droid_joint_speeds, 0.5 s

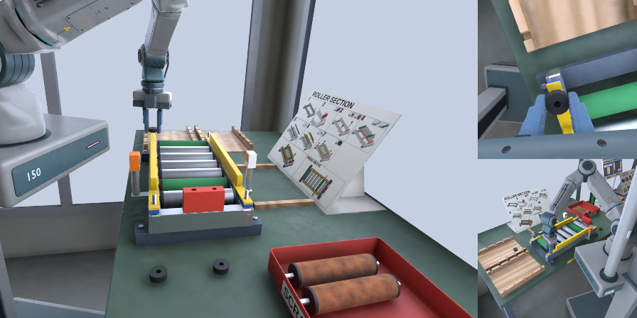R joints -10 56 69 126 -70 54 -158, 239 359 104, -1 1 -100, 98 18 -1, 28. Torso joints 571. Base. Camera 601 -544 367, -7 94 -34, 99 11 9

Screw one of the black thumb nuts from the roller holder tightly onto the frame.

[-0.02, 0.05, -0.03, 0.00, -0.06, 0.00, 0.04, 0.80, 0.001, 0.000, 0.000, 0.000]
